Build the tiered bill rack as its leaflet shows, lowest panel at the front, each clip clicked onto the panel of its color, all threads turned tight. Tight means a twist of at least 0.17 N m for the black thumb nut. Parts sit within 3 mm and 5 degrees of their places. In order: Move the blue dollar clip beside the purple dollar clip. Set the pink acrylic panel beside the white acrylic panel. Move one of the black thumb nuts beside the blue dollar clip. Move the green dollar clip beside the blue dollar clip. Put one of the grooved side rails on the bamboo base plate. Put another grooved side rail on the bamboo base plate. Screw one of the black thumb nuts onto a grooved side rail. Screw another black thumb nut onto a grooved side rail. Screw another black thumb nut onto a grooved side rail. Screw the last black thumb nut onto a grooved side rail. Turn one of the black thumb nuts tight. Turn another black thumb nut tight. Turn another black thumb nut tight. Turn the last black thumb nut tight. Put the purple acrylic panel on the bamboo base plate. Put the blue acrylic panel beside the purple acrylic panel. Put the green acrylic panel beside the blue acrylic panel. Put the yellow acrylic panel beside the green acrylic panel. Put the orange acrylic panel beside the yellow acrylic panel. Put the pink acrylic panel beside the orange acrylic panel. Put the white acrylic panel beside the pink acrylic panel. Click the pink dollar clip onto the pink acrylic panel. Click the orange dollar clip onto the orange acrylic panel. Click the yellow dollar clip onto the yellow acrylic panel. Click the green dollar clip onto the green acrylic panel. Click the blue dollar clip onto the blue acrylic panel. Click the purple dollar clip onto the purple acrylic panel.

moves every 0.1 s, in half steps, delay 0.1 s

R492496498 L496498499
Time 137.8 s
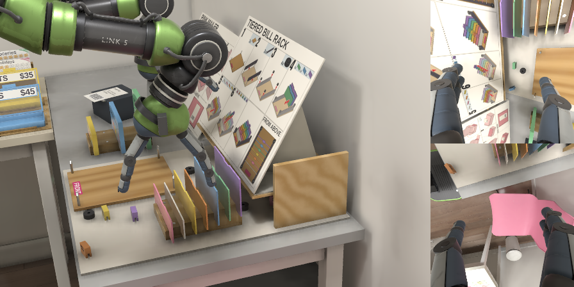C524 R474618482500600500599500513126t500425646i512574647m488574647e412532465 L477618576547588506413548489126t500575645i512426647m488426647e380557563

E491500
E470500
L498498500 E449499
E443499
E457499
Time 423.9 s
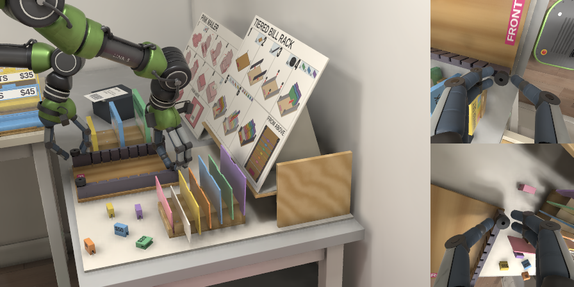C524 R468656576516597484569477431029t500477646i512523646m488523646e413548533 L403656602520598508409522463029t500524645i512477647m488477646e324579600

hold
hold
Rt500505500i500496500m500496500 Lt500495500i500505500m500504500
hold
Rt500505500i500496500m500496500 Li500505500m500504500
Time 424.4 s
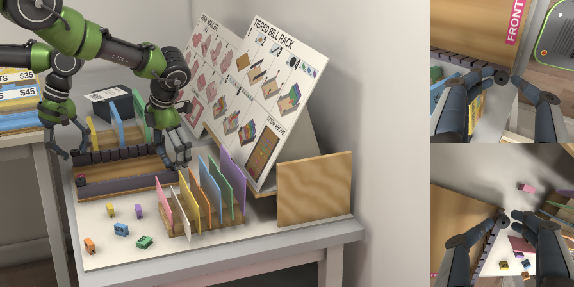C524 R468656576516597484569477431026t500479646i512521646m488521646e412549533 L403657602520598508410522463026t500522645i512479647m488479646e323579599

Rt500505500i500496500m500496500 L498498498t500495500i500505500m500504500
Rt500501500i500496500m500496500 Lt500501500i500505500m500504500
Ri500496500m500496500 Lt500501500i500502500m500504500
Ri500496500m500495500 Li500500499m500504501
Ri500499500m500501500 Lm500504500
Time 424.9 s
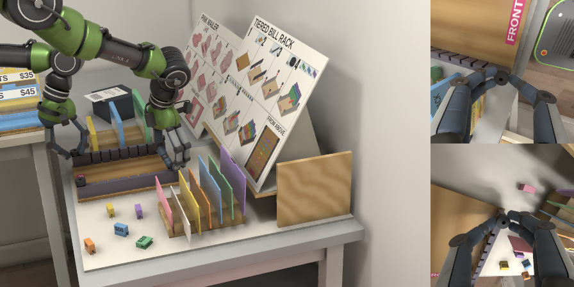C524 R468656576516597484569477431019t500481646i512516646m488517647e412549533 L403656602520598508410522463019t500520646i512483647m488484646e323579600

Rt500510496i500495498m500495498 Lm500505500
Rt500520491i500488495m500488494 Lt500493498i500506499m500505498
Rt500528486i500481492m500480491 Lt500486495i500512497m500510496
Rt500525487 Lt500488495i500510497m500509496
R499496496500510500500t500524488i500482492 L498498500500514500500t500487495i500511496m500511495
R500496498500538500500 L498498502500546500500t500485493i500512495m500513494
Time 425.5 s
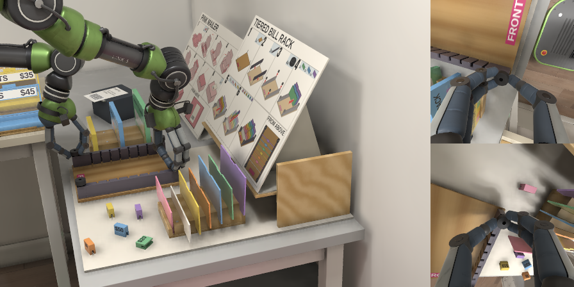C524 R468656576516597484568478430013t500485644i512514646m488515646e412549532 L403657602520598508409522465014t500517644i512485646m488487646e323579600

R502494498500568500500t500523489 L500498502500584500500t500484493i500514494m500514494
R502494498500594500500 L500498504500616498500
R502496498500606498500 L500498504500632500500
R502496500500612498500 L500498504500640500500
R502496500500614498500 L500498504500644500500t500482492i500516493m500515493
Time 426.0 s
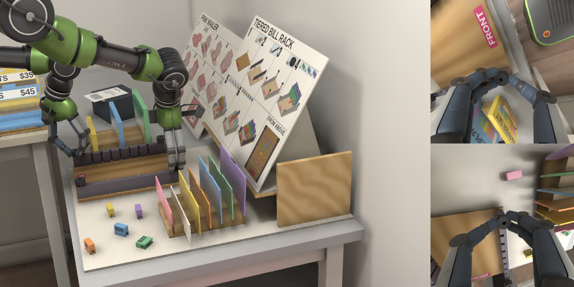C524 R469656576504597477519477405013t500485644i512514646m488515646e408554530 L404657603521597492408523533014t500517644i512485646m488487646e324579599

R502496500500616498500 L500498502500644500500t500479491i500518493m500517493
R502496500500612498500 L500496502500644500500t500477489i500520491m500519491
R500496500502602498500 L502496500502644500500
R500496500502582500500 L502496500500640498500
R500496500502550500500 L502498498500630498500
